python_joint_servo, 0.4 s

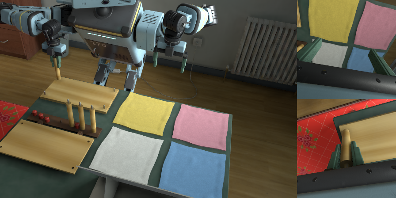R joints 142 51 -93 140 100 -88 87, 364 -186 113, 6 0 -100, -1 100 0, 21. L joints 22 121 34 98 123 -102 24, 437 428 305, 0 0 -100, 0 100 0, 110. Torso joints 262. Base. Camera 1453 595 981, -74 -18 -65, -29 96 7
right.servo_j([2.475, 0.893, -1.620, 2.437, 1.749, -1.543, 1.525])
right.gripper.move(0.021)
left.servo_j([0.388, 2.115, 0.599, 1.704, 2.149, -1.777, 0.426])
left.gripper.move(0.110)
torso.move(0.262)
base.move(0.000, 0.000, 0.000)

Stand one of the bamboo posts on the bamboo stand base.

right.servo_j([2.483, 0.894, -1.607, 2.431, 1.773, -1.552, 1.519])
right.gripper.move(0.000)
